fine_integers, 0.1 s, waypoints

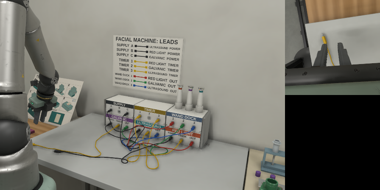R 328 284 118, -2 36 -93, 100 5 0, 23. Base. Camera -280 -630 509, 82 51 -25, 53 -84 4
32800,28429,11775,-19683,-20616,-3701,2261,0,0,0

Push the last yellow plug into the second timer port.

30773,29560,8876,-18216,-21929,-3184,2261,-3,-13,1
